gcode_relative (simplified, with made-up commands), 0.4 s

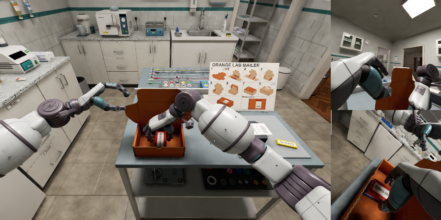R 691 27 901, 11 0 -99, 0 100 0, 64, tips 22 16 153, 29 100 155, 5 100 154. L 742 182 1086, 18 -86 -47, -75 19 -63, 40, tips 21 -28 153, 30 -88 154, 6 -88 155. Base. Head 0 38. Camera 201 0 1458, 79 0 -62, 0 -100 0

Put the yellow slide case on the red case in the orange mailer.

T1 G91 G1 X-11.2 Y-37.7 Z60.9 A0.0 B0.0 C0.0 S63.3
T2 G91 G1 X0.0 Y0.0 Z0.0 A0.0 B0.0 C0.0 S39.8
